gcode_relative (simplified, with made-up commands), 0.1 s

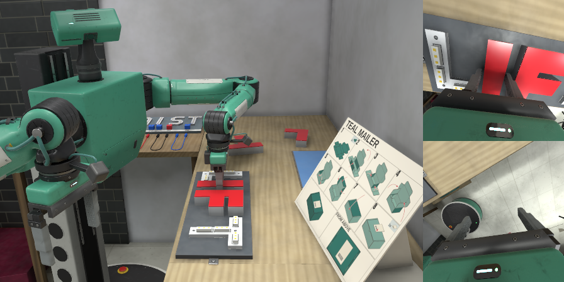R 405 -563 222, 0 0 -100, 0 -100 0, 110. L 452 57 40, 1 0 -100, 28 -96 0, 54. Base. Camera 862 -1034 606, -35 87 -34, 93 35 -4

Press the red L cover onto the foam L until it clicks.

T2 G91 G1 X1.8 Y4.1 Z12.8 A0.1 B0.1 C-1.0 S53.6
